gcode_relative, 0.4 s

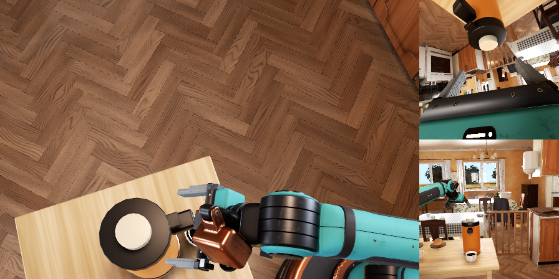R 306 507 1219, 34 67 -67, -89 45 0, 110. Camera 150 496 2037, 34 -10 -94, -32 -95 -1

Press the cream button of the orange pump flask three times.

M2
